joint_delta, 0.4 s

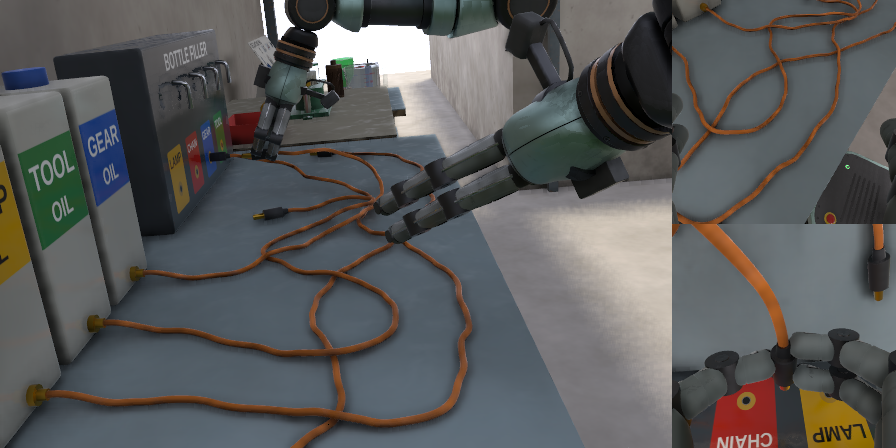R joints -1 15 99 15 -74 -81, 509 -313 74, 41 2 -91, 10 99 6, 8, tips 0 -13 130, 12 11 130, -12 13 131. L joints -34 45 113 99 -45 8, 342 215 142, 37 -76 -53, -90 -44 0, 126, tips 0 75 145, 12 -74 147, -12 -74 147. Torso joints 885. Base. Camera 492 712 301, -8 -94 -32, -99 11 -10

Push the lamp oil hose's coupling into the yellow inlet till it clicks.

R589392380399531481492t500519486i500485491m500481489 L500499500499499501500 B500500500
